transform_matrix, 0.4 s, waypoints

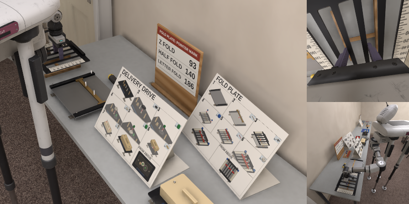R 663 293 860, 0 0 -100, 38 92 0, 56. Base. Camera -598 -1050 1909, 69 41 -60, 53 -84 3
matrix: -0.925 0.381 0.005 0.663 0.381 0.925 0.002 0.293 -0.004 0.004 -1.000 0.860; gripper: 0.056
base: 0.000 0.000 0.000

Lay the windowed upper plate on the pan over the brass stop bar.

matrix: -0.924 0.381 0.005 0.600 0.381 0.924 0.001 0.149 -0.005 0.003 -1.000 0.868; gripper: 0.046
